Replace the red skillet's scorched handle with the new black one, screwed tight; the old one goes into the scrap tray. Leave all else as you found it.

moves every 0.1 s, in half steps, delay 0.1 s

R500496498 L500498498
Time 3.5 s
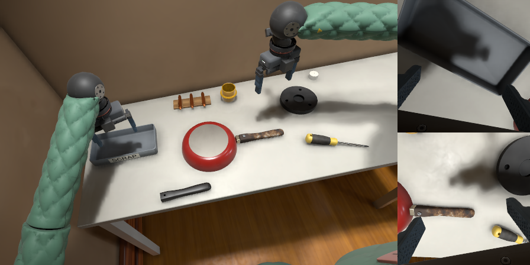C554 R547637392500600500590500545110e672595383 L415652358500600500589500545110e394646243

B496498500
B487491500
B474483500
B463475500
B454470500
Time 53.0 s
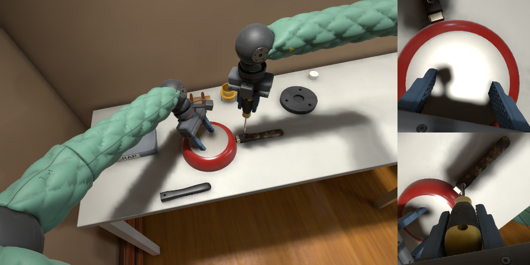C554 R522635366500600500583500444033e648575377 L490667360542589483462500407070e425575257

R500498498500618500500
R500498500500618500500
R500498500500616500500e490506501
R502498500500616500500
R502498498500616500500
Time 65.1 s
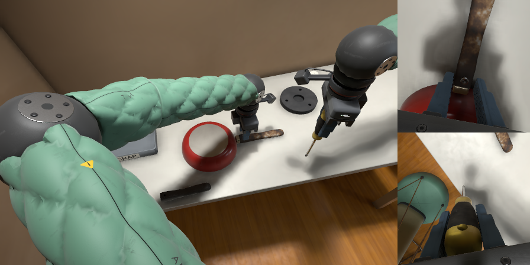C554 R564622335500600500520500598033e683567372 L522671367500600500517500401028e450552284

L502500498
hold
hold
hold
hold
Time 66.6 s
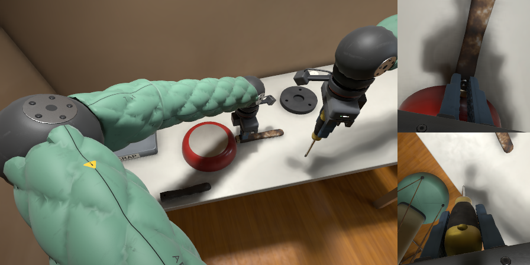C554 R563622334500600500520500598033e683567373 L522672366500600500517500401010e449553284

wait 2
L500494498
L500490498
L500488498
L500490496
L498492496
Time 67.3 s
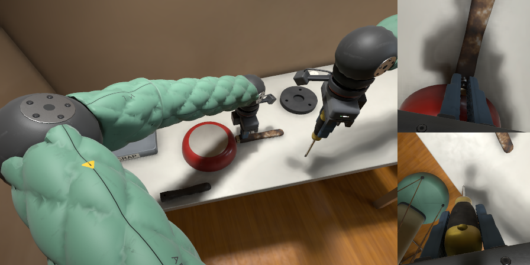C554 R563622334500600500520500598033e683567373 L522671366500600500517500401009e449552283

L498494498
hold
hold
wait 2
L500492496e507504512
L500486500
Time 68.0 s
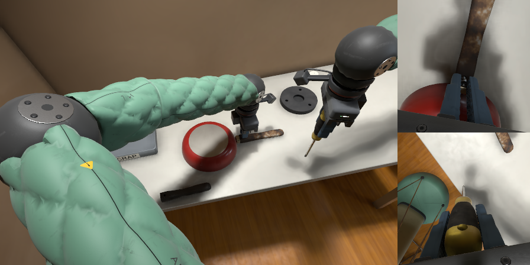C554 R563622334500600500520500598033e683566373 L522670367500600500517500401009e449551283

L501480512
L502486522
L503484542
L502492556500502502500
L504508558e537536539
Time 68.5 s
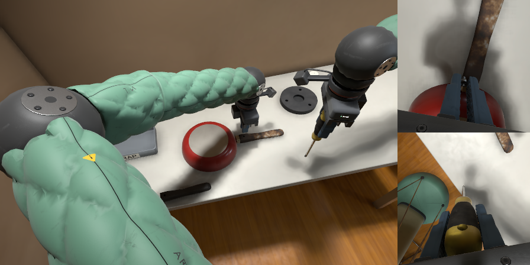C554 R563622334500600500520500598033e683566373 L523667373500600500516500401009e453552287

L504522550e537542539
L502534532e528542530
L499536516e520544523
L498532504e513536515
L498522498
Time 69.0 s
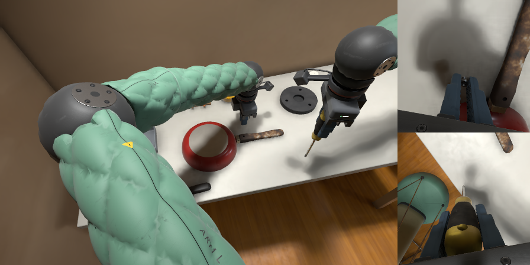C554 R563622335500600500520500598033e682566373 L523675383500600500516500401009e458559293

L500512496
hold
hold
hold
hold
L500498498500500500518
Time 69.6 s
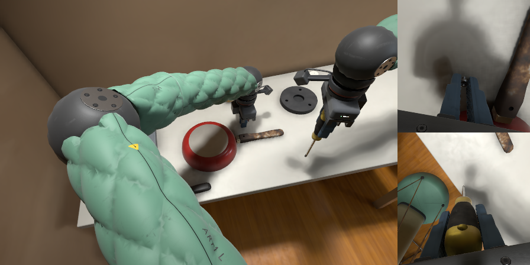C554 R563622334500600500520500598033e682566373 L523677383499600500516500401009e458560293

hold
hold
hold
hold
hold
L500492496
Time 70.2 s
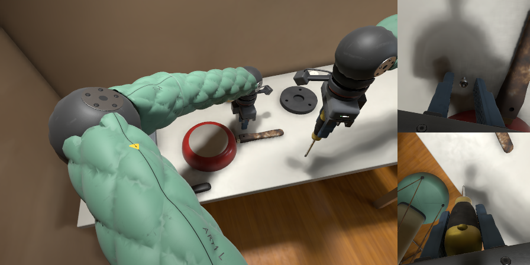C554 R563622334500600500520500598033e682566373 L523677383499600500516500401027e458560293

L500486496
L499474492500500500510
L499462486
L500456472500500498516e489484489
L500462452e483478481
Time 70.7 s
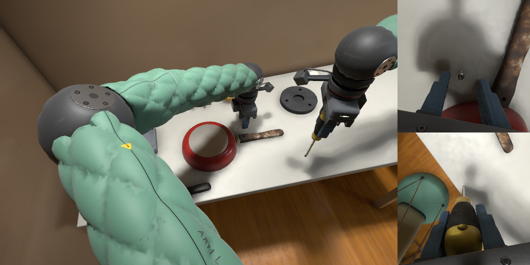C554 R563622334500600500520500598033e682566373 L523671380500600500516500401043e456555291

L499482436
L499508432
L498530446
L499540466
L501538484e507528512
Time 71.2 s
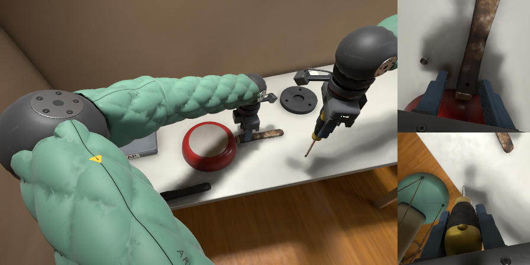C554 R563622334500600500520500598033e683566373 L523674367500600500516500401043e450554286

L502530494e509526513
L500514498
hold
L498498496
hold
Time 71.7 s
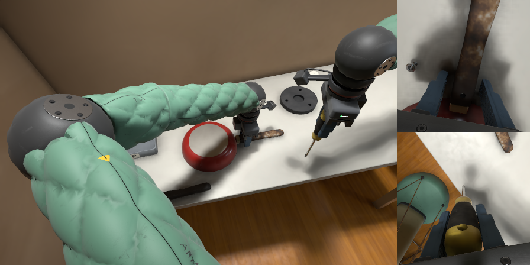C554 R563622334500600500520500598033e682566373 L524678367500600500516500401043e451556287

hold
L500498498502500500460
L500498498502500500460
L500496498500500500460
L500496498500500500460
hold
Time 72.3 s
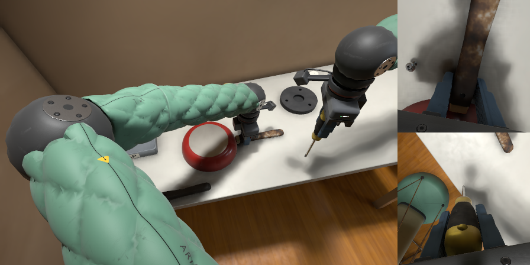C554 R563622334500600500520500598033e682566373 L524679367500600500516500401026e451556287

hold
hold
L504496498
L510496499
L516496501
L522498500
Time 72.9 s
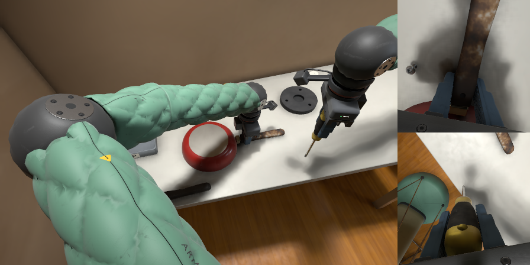C554 R563622334500600500520500598033e683566373 L525679367500600500516500401026e452556288

L526498502
L528498502
L524496500
L518496499
L512496499
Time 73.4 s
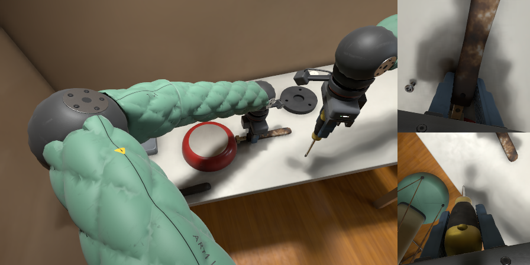C554 R563622334500600500520500598033e682566373 L532679368500600500516500401026e455557290

L506498500
L502498498
hold
L500496496500498502500
hold
hold
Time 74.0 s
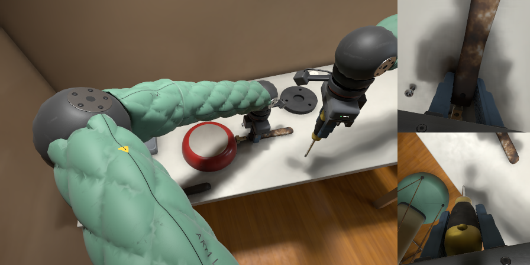C554 R563622334500600500520500598033e682566373 L533679368500600500516500401026e456557291

hold
L500486498e506502506
L500472498e506492504
L498448498e500480496
L492430497e491472487
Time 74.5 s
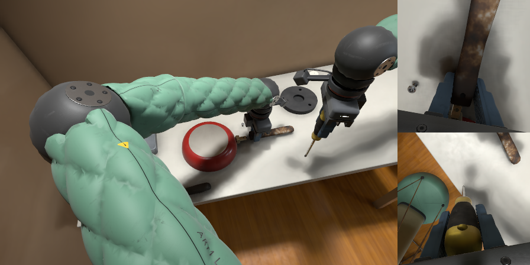C554 R563622335500600500520500598033e682566373 L532674368499600500517500401026e456553290

L476424496e480474477
L453432494500502498500e470480468
L419454494e457494459
L391470494500500500500e448504452
L373488492e444514446
